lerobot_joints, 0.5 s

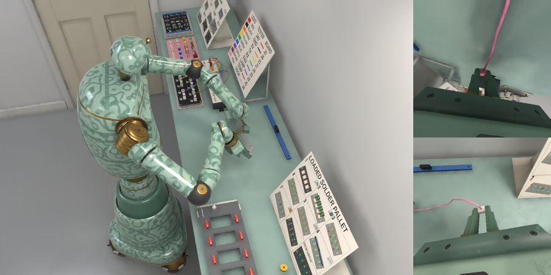R joints 60 42 -65 118 67 -107 88, 522 -180 135, 58 -3 -82, 15 -98 14, 15. L joints 83 5 -109 58 109 -125 20, 539 176 41, 3 67 -74, -99 -7 -10, 11. Torso joints 342. Base. Camera 212 -1266 1448, 8 68 -73, 98 -17 -5
{"right_j1.pos": 60.3, "right_j2.pos": 41.7, "right_j3.pos": -65.4, "right_j4.pos": 118.1, "right_j5.pos": 66.6, "right_j6.pos": -106.7, "right_j7.pos": 88.4, "right_grip.pos": 14, "left_j1.pos": 82.5, "left_j2.pos": 4.6, "left_j3.pos": -109.1, "left_j4.pos": 58.1, "left_j5.pos": 108.6, "left_j6.pos": -125.3, "left_j7.pos": 19.7, "left_grip.pos": 10, "t1.pos": 342.0, "forward.pos": 0.0, "left.pos": 0.0, "turn_left.pos": 0.0}

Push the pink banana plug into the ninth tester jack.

{"right_j1.pos": 59.3, "right_j2.pos": 38.4, "right_j3.pos": -65.4, "right_j4.pos": 122.0, "right_j5.pos": 63.1, "right_j6.pos": -111.9, "right_j7.pos": 100.2, "right_grip.pos": 0, "left_j1.pos": 89.8, "left_j2.pos": 17.8, "left_j3.pos": -104.9, "left_j4.pos": 82.0, "left_j5.pos": 108.1, "left_j6.pos": -115.2, "left_j7.pos": 44.9, "left_grip.pos": 0, "t1.pos": 342.0, "forward.pos": 0.0, "left.pos": -0.2, "turn_left.pos": 0.0}
